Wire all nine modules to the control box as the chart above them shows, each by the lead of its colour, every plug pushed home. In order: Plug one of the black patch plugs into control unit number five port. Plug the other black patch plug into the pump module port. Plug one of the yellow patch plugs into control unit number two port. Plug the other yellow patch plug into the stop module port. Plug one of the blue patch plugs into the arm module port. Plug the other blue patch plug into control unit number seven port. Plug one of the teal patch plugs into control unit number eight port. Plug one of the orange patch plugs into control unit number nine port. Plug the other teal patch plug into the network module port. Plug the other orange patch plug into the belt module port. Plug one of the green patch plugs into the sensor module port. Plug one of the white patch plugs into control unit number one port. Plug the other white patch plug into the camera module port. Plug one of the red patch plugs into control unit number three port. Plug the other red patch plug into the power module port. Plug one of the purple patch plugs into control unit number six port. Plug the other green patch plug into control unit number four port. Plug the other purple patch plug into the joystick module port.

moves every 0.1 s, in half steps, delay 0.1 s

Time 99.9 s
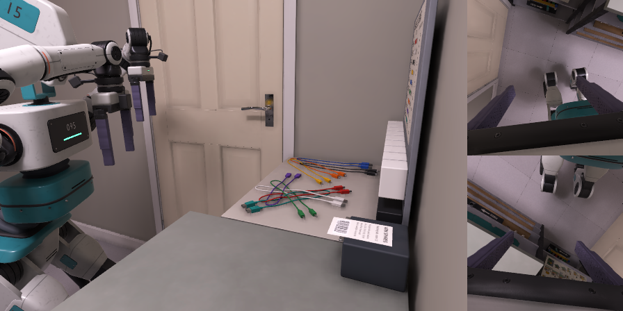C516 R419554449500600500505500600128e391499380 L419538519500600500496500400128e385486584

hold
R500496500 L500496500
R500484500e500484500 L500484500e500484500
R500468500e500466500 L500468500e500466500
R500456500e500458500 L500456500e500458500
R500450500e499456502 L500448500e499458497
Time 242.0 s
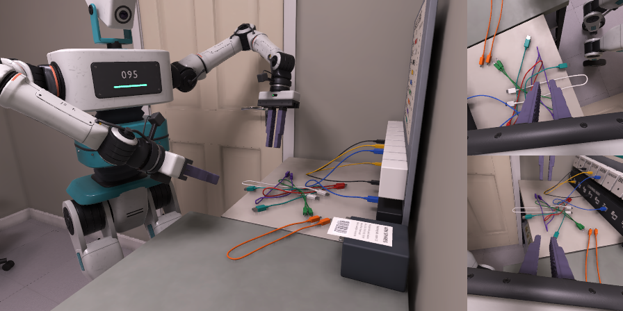C516 R483567435563550559568500427019e382488378 L529560486485595474422505562019e511470569

L528494521490480504500e485514537
L529496519490480504500e485518535
L527500518488478504500e485522535
L524502514487478505500e485526535
L521506511486480507500e489532532
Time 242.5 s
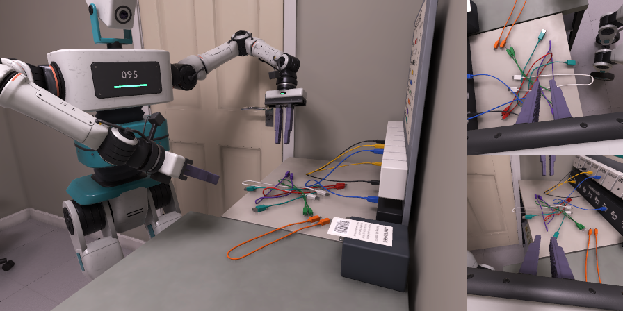C516 R483567435563550559568500427019e382488378 L537559491488591460411508545019e507476580

L518508508485482509500e489536530
L516510502484482508500e491538527
L510512496483482510500e495544522
L506514490484484513500e496542520
L505516483484488513500e502544512
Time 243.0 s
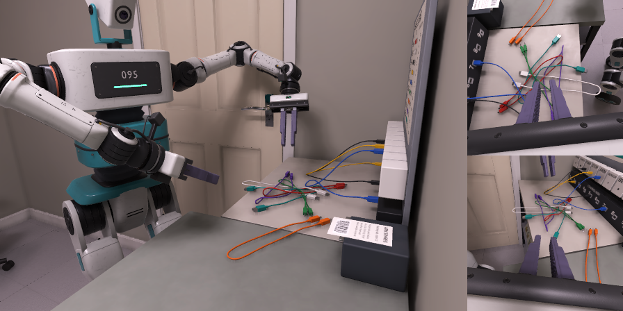C516 R483567435563550559568500427019e382488378 L541561492488583446404505529019e505485586

L501518477485490511500e503546508
L498518469485490511500e508548501
L497516462485492511500e513544495
L492514458486496512500e514538493
L489512454489498511500e518534484
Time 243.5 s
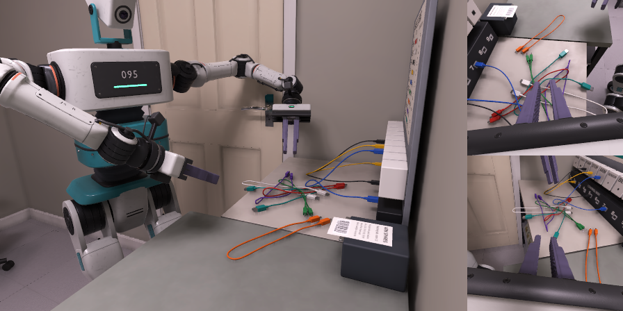C516 R483567435563550559568500427019e382488378 L541566484485573433402497519019e507498587

L490512452489498511500e519532480
L489510450490500509500e520530478
L487506449491502505500e521526476
L489504450494502504500e522522474
L488504452496504505500e523518471
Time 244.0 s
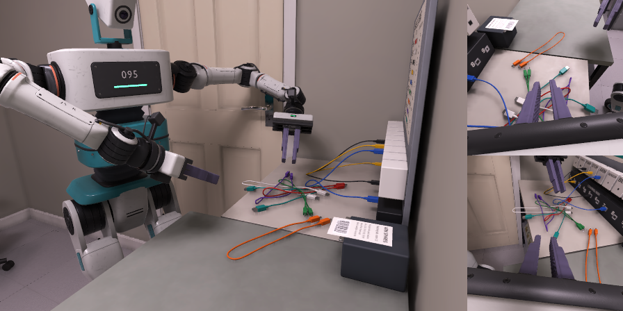C516 R483567435563550559568500427019e382488378 L538569471479564426402490519019e512506581

L491502453e524508469
L494498458498504499500e524494469
Re500502500 L494496463501504498500e523480466
L497498466502504496500e521478470
L502498470502504496500e518482473
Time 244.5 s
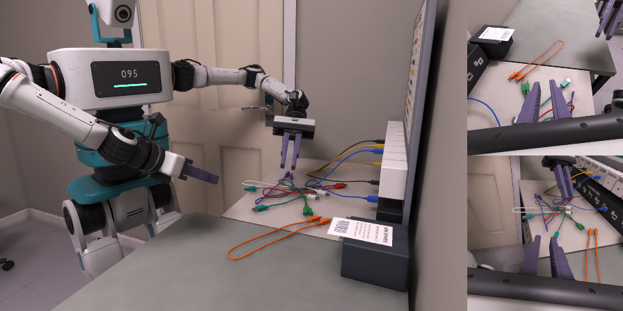C516 R483567435563550559568500427019e382488378 L535569458475562426403489523019e518507572

Re500502500 L506498476503502497500e513480473
Re503494503 L508494480504502495500e514478478
L509492484503502493500e509480478
L512494488503500493500e508478482
L513494490505500493500e505474483
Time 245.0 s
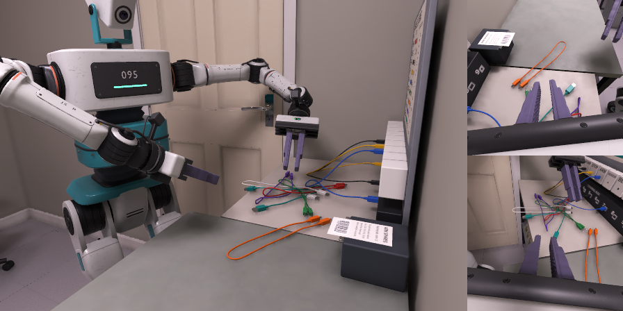C516 R483567435564550559568500427019e383487378 L537568452476565428404493526019e522501565

L514494493505500493500e504474484
L515492495503500493500e503480488
L512494496502500494500e502480490
L512496498504500495500
L512496498
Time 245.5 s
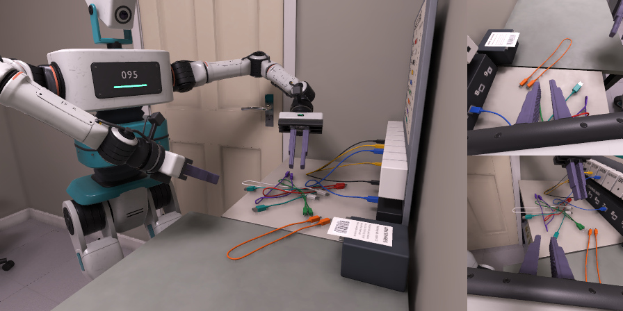C516 R483567435563550559568500427019e383487378 L540566450480569430403498525019e523495561

L509496499502498496500
L506498500e499488497
Le499488497
hold
hold
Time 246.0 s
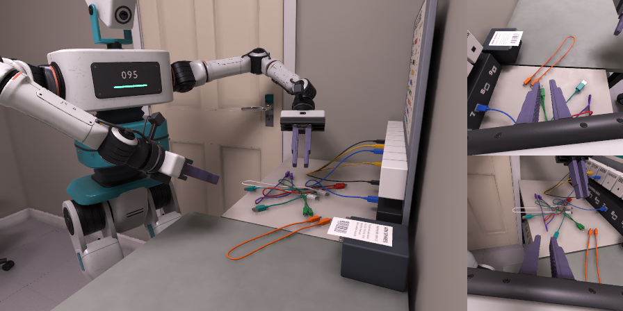C516 R483567435564550559568500427019e383488378 L542565450483571431403500525019e523492560

L499504497
L500524489e507516488
L504548480e513530475
L506570470e516542461
L506578466e517544453
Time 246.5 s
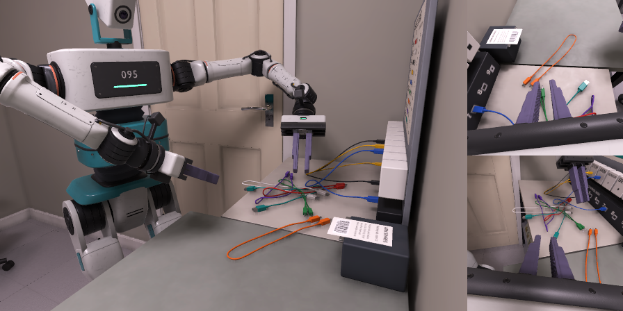C516 R483567435564550559568500427019e383488378 L543571447482571431403500525019e525496557

L503568471e513536458
L503550477e509526469
L502528490501500498500e504514484
L502506496
hold
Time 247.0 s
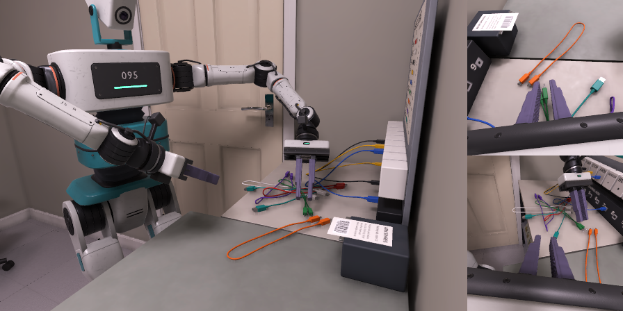C516 R483567435563550559568500427019e383488379 L543587440482571432403500525019e528504547

hold
L496514483514498497493
L494524467528498495500e510468420
L495526465534498492500e506472414
L497524477532500492500e500482426
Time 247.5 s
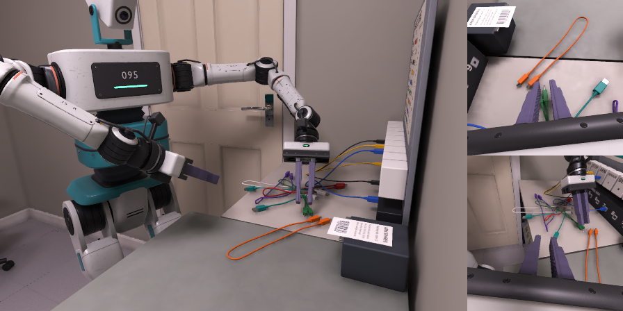C516 R483567435563550559568500427019e383487379 L543589437484578439403500524019e529501539

L500522489519500495500e499498456
L502518496e499508487
L500516500e500512500
L500510500
L500506500
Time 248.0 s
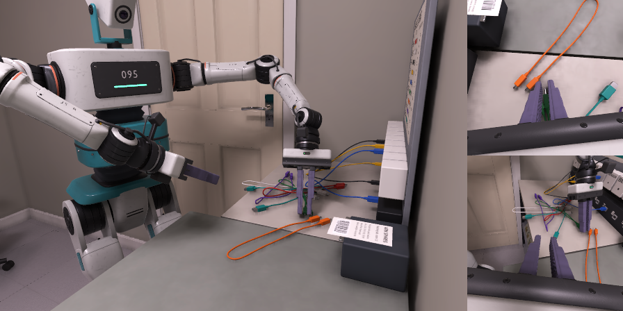C516 R483567435563550559568500427019e383487378 L542595434487587452403499524012e529501528

hold
hold
L500500500500500500488
hold
hold
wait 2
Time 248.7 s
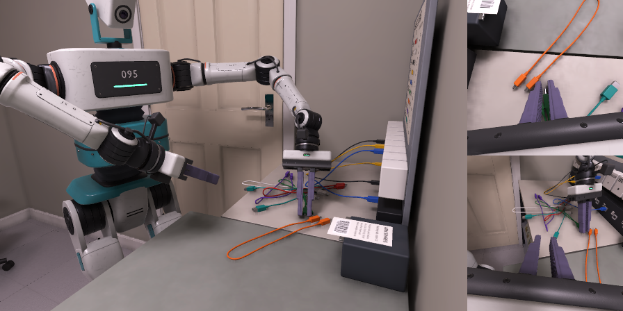C516 R483567435563550559568500427019e383487378 L543596434488587452403499524002e529501528

hold
hold
hold
L488482504500504500500
L476466510500510500500
L473470513500516500500
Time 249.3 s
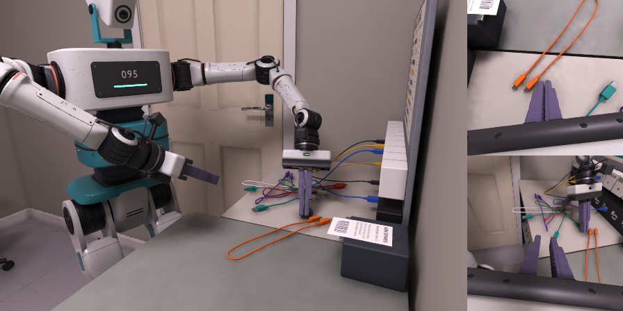C516 R483567435563550559568500427019e383487378 L541594434487587452403499525002e529500529

L473482513500518500500
L474490511497520501500
L473492513497522501500
L470496514499524502500
L470498514499524502500
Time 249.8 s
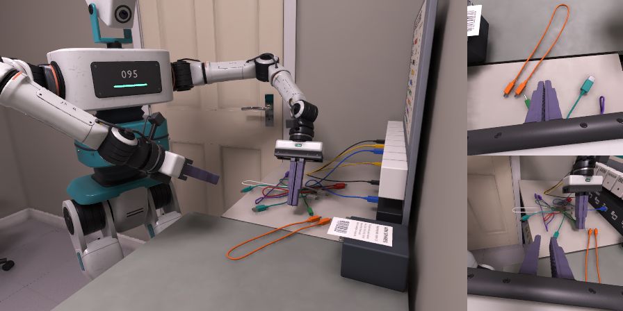C516 R483567435563550559568500427019e383487378 L534589437479586454409500542002e529499534

L470498514499522502500
L470498514497522501500
L472498514497522501500
L473498517499522502500
L476500516499522502500
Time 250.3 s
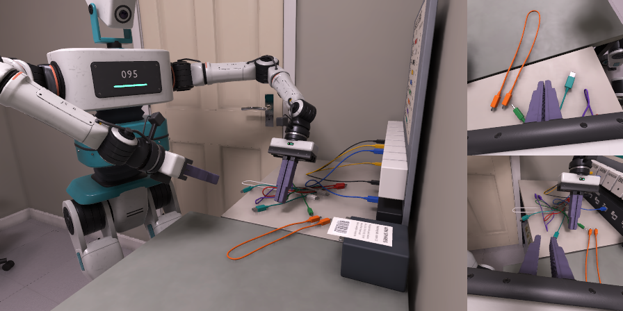C516 R483567435563550559568500427019e383487378 L526588441468585458421500561002e529501536

L478502517500520500500
L480502516500518500500
L480500516500516500500
L482502516500516500500
L482502516500518500500
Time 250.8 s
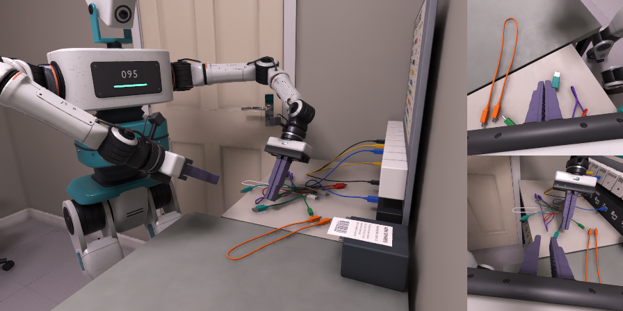C516 R483567435563550559568500427019e383487378 L520588446461585464433500574002e529502537

L482504518502518501500
L482504518502516501500
L482504518500516500500
L483504519500518500500
L484502517500516500500
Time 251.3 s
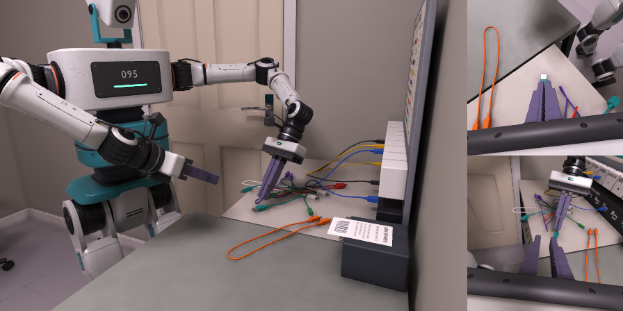C516 R483567435563550559568500427019e383487378 L515589451455585472446500584002e529502537

L488502514500514500500
L492502508500508500500
hold
hold
hold
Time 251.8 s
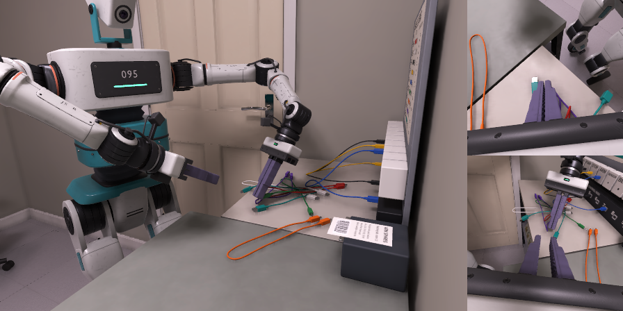C516 R483567435563550559568500427019e383487378 L512590454453585476455500589002e529503537

L498508504
L496518505
L496520505
L497516503
L497512501
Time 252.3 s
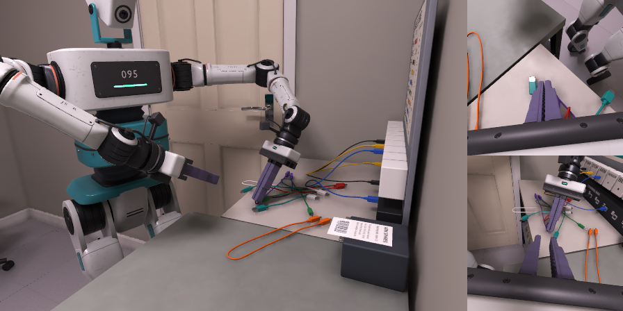C516 R483567435563550559568500427019e383487378 L511593455453585476455500589002e529504537

L499508502500500500510
hold
hold
hold
L501498498
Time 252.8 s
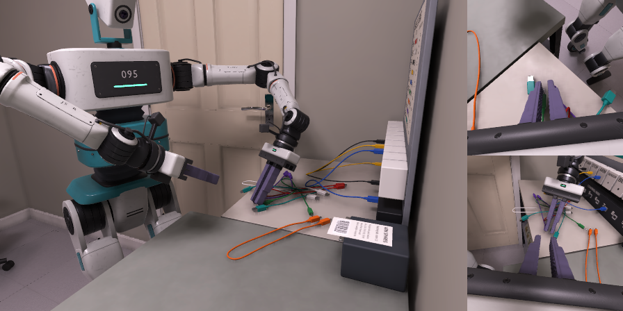C516 R483567435563550559568500427019e383487378 L511595455453585476455500589012e529505537

L501484498499500502500
L502468496498500506503
L505468493496500509500
L512476488493500512506
L515484480490500518500
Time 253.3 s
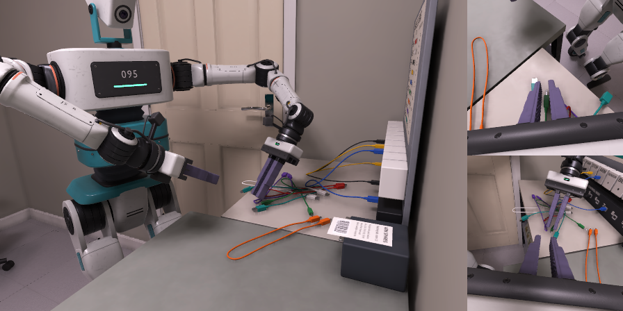C516 R483567435564550559568500427019e383487378 L512589454448582474455500589021e529504538

L519488475490498520503
L517492479490498518500
L512496486493498512500
L506498492495498507500
hold
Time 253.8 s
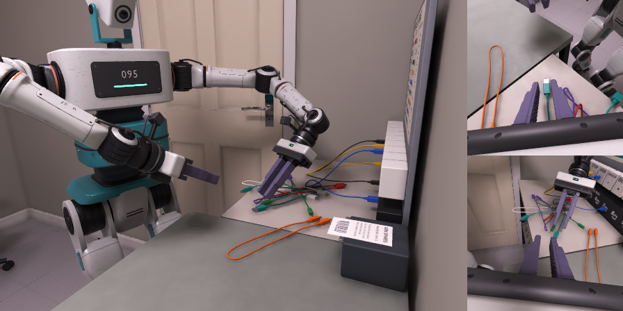C516 R483567435563550559568500427019e383487378 L516586449438571467453500589024e529509534

L500500500500500500500
hold
L498502499
L491514496
L486528492503502499500
L490530494
L494526498500502500500
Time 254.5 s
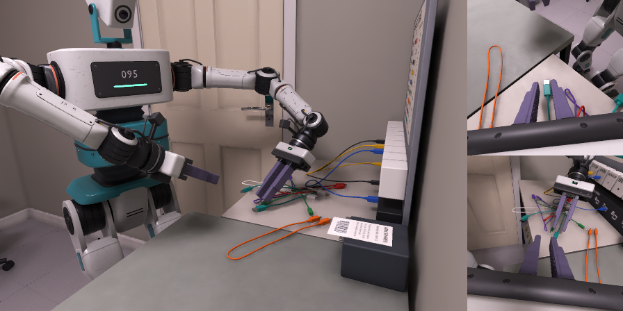C516 R483567435563550559568500427019e383487378 L515589448437571468454500589024e528511532

L498520499e499506493
L500516500e500500489
L504512502e500502496
L505508504
hold
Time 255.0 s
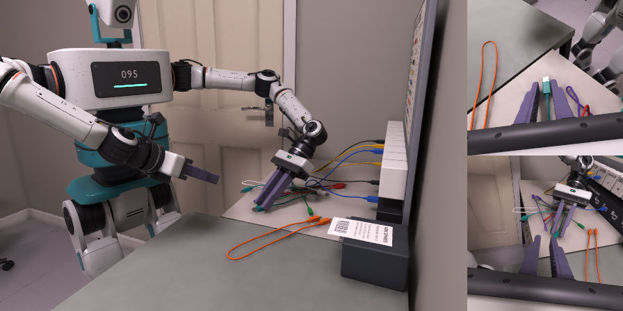C516 R483567435564550559568500427019e383488378 L514595448437571468455500589024e528513530

hold
L500500500500500500476
hold
hold
hold
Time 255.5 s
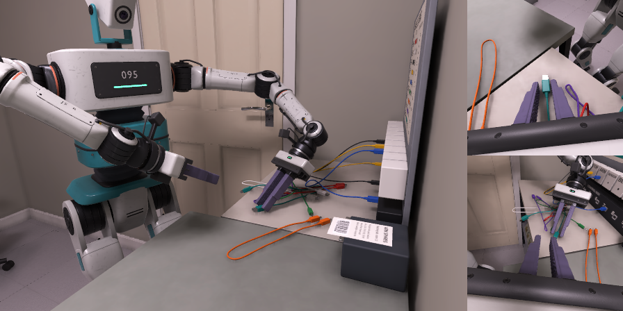C516 R483567435563550559568500427019e383487378 L515595448437571468455500589024e528513530

hold
hold
hold
hold
L504474502500496500500
L510448502500492500500
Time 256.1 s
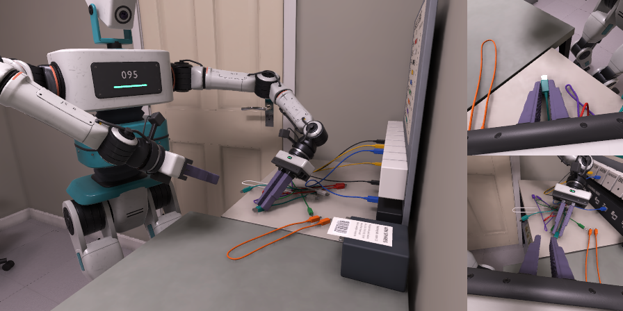C516 R483567435563550559568500427019e383488378 L515595448437571468455500589015e528513530

L518442499500488500500
L522450494499484502500
L524462490494478504500
L524474488491470505500
L528480486491466507500
